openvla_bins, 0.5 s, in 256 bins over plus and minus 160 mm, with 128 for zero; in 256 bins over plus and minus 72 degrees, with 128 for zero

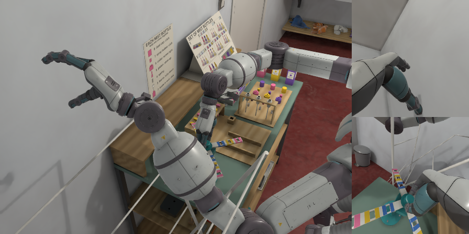R 127 106 1293, 5 75 66, -48 60 -65, 14, tips 21 34 153, 23 82 154, 9 54 87. L -302 -95 824, -96 6 27, 20 80 56, 119, tips 21 14 152, 30 -130 154, 6 -130 154. Camera 1158, -4 -76 -65

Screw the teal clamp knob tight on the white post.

129 128 130 131 180 172 1 128 128 128 128 128 128 128 128 124 128 128 128 128 128 128 255 128 128 128 128 128 128 128 128 128
